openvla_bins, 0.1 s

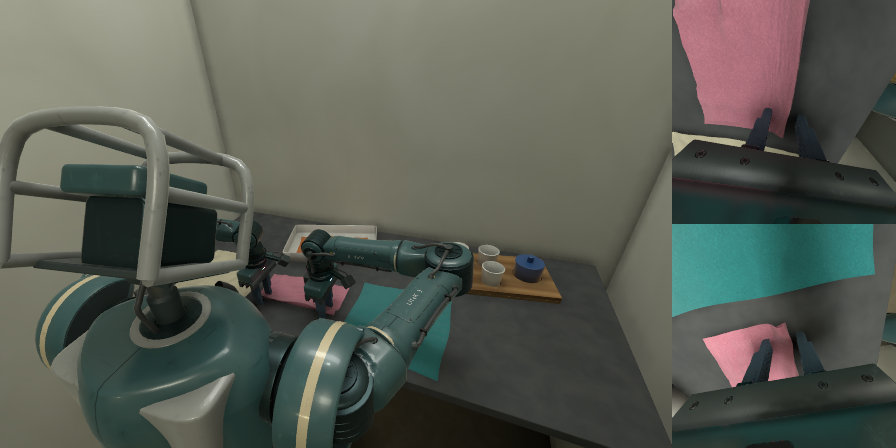R -28 228 869, 8 85 52, -38 51 -77, 35. L -208 206 926, 7 86 51, -40 50 -77, 34. Base. Camera 635, -6 -87 -49

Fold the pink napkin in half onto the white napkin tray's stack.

128 128 128 128 128 128 81 128 128 128 128 128 128 78 128 128 128
